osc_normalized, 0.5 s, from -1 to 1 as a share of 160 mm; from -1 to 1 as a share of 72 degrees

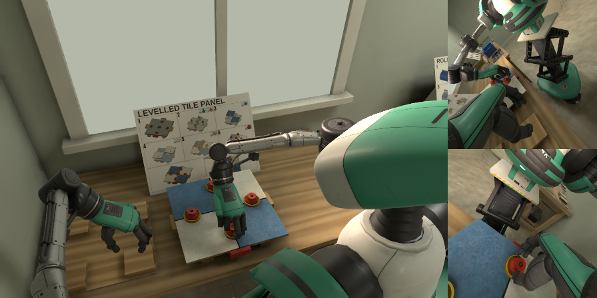R 395 59 84, 0 0 -100, -96 27 0, 37, tips 16 21 124, 23 72 126, 7 73 125, -10 41 66, -21 39 59. L 439 340 157, 1 1 -100, 44 90 1, 42, tips 15 -18 124, 24 -75 126, 6 -75 125, -10 -40 66, -21 -39 60. Base. Camera -77 410 798, 67 -45 -60, -56 -83 0

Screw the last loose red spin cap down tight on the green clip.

[0.006, -0.010, 0.008, -0.001, 0.003, 0.554, 0.24, 0.000, 0.000, 0.000, 0.000, 0.000, 0.000, 0.000, 0.000, 0.000, 0.000, 0.000, 0.000, 0.000, 0.000, 0.000, 0.000, 0.000, 0.000, 0.000, 0.000, 0.000, 0.14, 0.000, 0.000, 0.000, 0.000, 0.000, 0.000, 0.000, 0.000, 0.000, 0.000, 0.000, 0.000, 0.000, 0.000, 0.000, 0.000, 0.000, 0.000]
